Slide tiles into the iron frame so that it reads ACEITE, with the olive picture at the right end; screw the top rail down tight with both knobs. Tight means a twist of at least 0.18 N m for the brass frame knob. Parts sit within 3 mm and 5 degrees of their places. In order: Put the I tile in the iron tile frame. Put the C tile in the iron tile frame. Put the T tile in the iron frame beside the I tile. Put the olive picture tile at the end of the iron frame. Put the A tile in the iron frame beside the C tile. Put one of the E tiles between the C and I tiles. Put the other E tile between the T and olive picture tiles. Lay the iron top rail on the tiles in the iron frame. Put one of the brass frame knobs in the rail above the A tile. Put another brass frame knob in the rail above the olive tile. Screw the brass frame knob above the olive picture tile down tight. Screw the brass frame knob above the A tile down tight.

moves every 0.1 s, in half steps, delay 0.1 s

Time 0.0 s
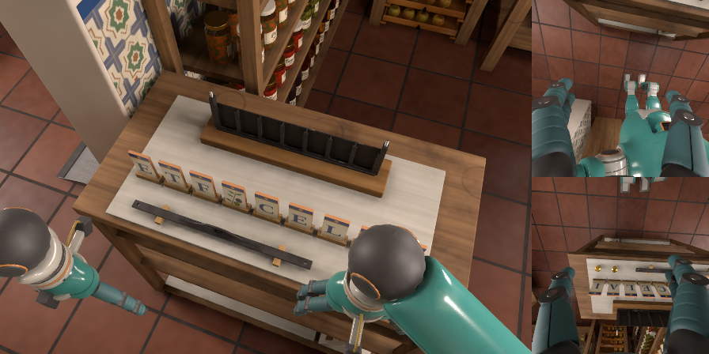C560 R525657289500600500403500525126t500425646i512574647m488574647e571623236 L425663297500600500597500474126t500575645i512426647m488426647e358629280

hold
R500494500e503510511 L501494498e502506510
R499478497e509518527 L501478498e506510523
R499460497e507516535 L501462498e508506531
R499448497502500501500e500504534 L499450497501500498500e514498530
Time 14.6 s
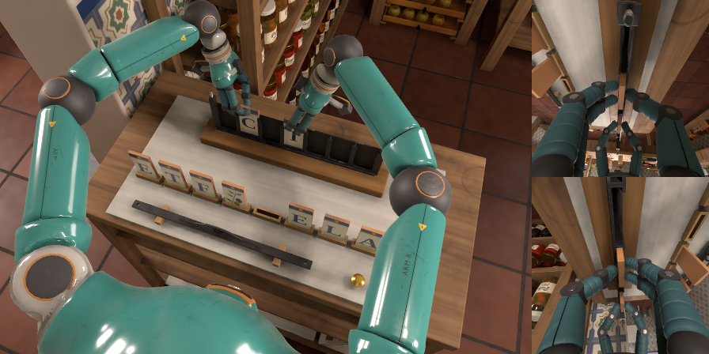C560 R511695407466594506467494406011t500486645i512514647m488514646e554647333 L479692417529594483537505593011t500516645i512488647m488488647e405642380

R495452493 L492450494t500505500m500492500
R485448485 L481448488m500496500
R469464468502500501500i500501500m500501500 L462464473501500498500e449472485
R453490451 L443488457e421486479
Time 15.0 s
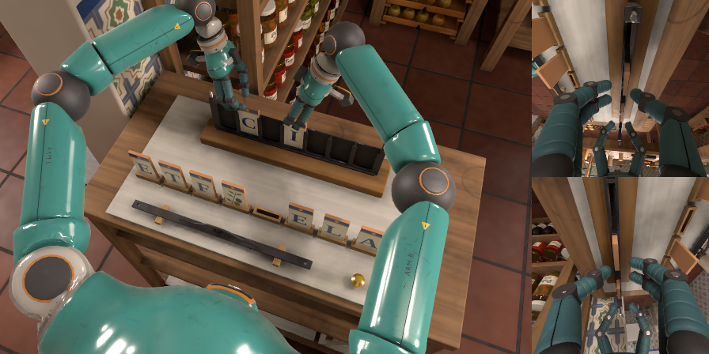C560 R509685404466594507466495406025t500478645i512520647m488520646e556643332 L476682415529594483537505593026t500523645i512479647m488479647e400637378

R444506439503502499500e535498484 L427504446501500498500e402494472
R438516434e526498489 L420516441501500498500
R436508433503502499500 L416508441
R435516430 L415514438500500500500
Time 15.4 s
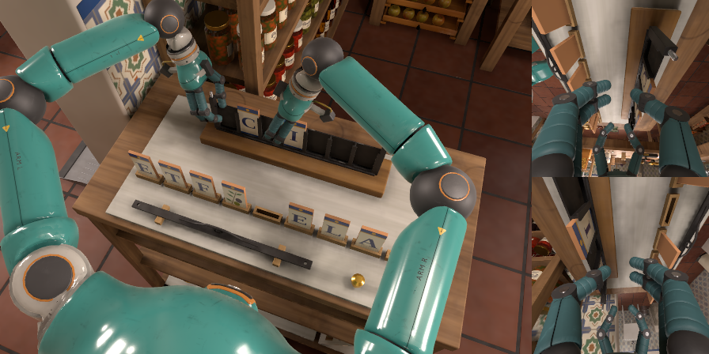C560 R498686393467594509465497406025t500478645i512521647m488521646e561642329 L463683405531594485537503593027t500523645i512479647m488479647e384636373

R437514431503500499500 L417514439503500499500
R437514431503500499500 L417516439
R439520435502502501500e491496504 L421520443
R445528442e488498505 L430526448500500500500
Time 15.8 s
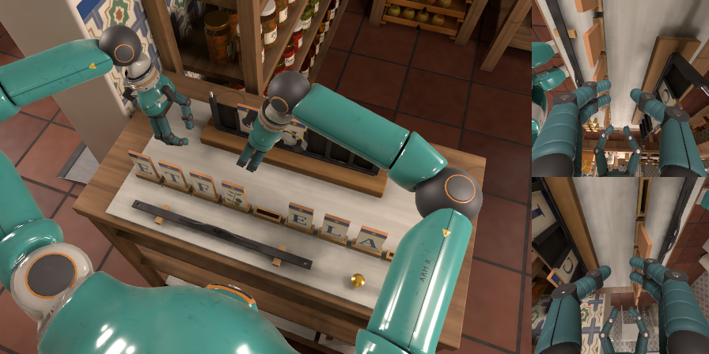C560 R483689377468594512464499407025t500478645i512521647m488521646e562642329 L442687391531594487537501593027t500523645i512479647m488479647e360634356

R462534460500500500500 L451534463
R480534478500500500500 L473534482
R492524494 L489526494500500500500
R498510499
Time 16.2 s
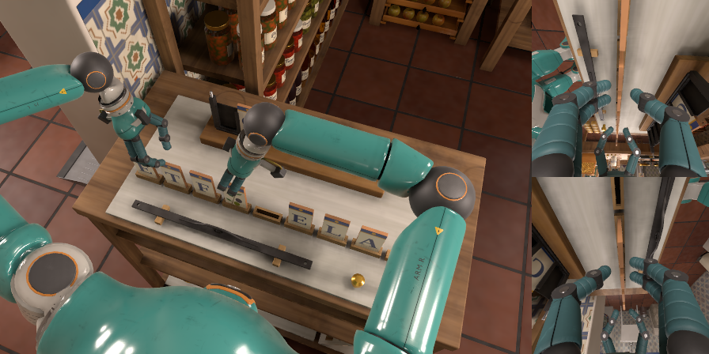C560 R475696369468594512464500407025t500478645i512521647m488521646e561643330 L433693384531594487537500593027t500523645i512479647m488479647e354634350

L498502499
hold
hold
hold
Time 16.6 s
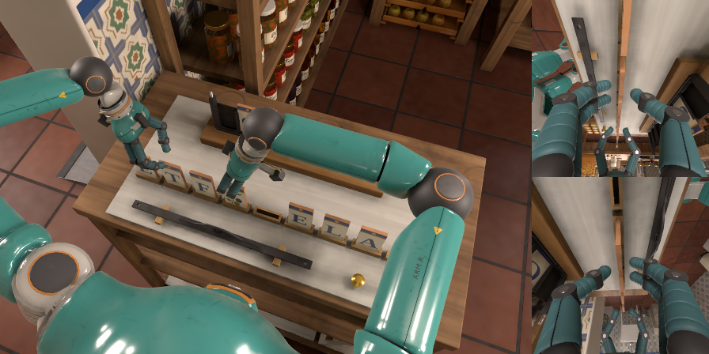C560 R475697369468594512464500407025t500478645i512521647m488521646e561644330 L433694384532594488537500593027t500523645i512479647m488479647e354634349

hold
R501514498t500504500i500495500m500495500 L503514495t500495500i500505500m500505500
R502528496501500498500 L503528490
R501536498t500504500i500495500 L502536492i500505500m500505500
R500532500t500504500i500495500m500495500 L501536498t500495500i500506500m500505500
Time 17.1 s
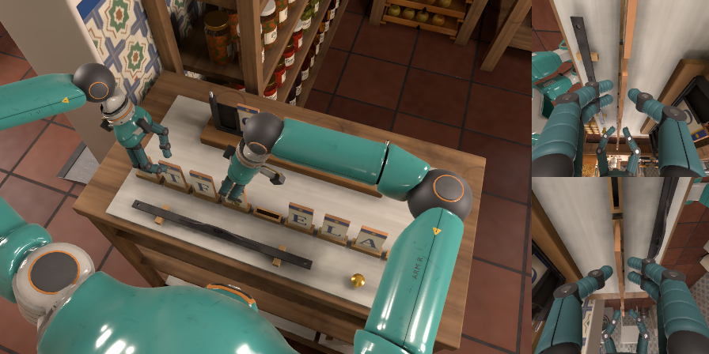C560 R475701369468594512464500407019t500481645i512517647m488517647e561646330 L433698383532594488537500593019t500519645i512483647m488483647e354634349

R500526500t500504500i500495500m500495500 L500526500t500495500i500506500m500505500
R500516500t500504500i500495500m500495500 L500514500i500506500m500505500
R500506500t500504500i500495500m500495500 L500506500t500495500i500506500m500505500
Rt500504500i500495500m500495500 L500504500t500495500i500506500m500505500
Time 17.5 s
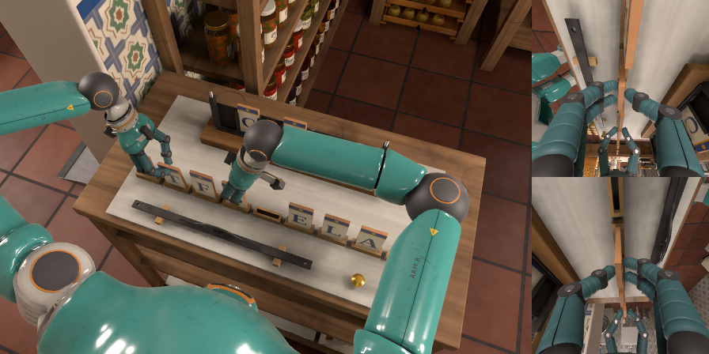C560 R475705369468594512464500407009t500486645i512512647m488512647e561649330 L433703382532594488537500593009t500514645i512489647m488488647e354635350

Rt500504500i500495500m500495500 Li500506500m500505500
R500498500t500499500i500499500m500497500 L500498500t500497499i500504499m500503499
R500486500t500507497i500494497m500494497 L500486500t500489495i500509495m500508496
R502472501t500515492i500488494m500489494 L502472501t500481490i500515492m500514493
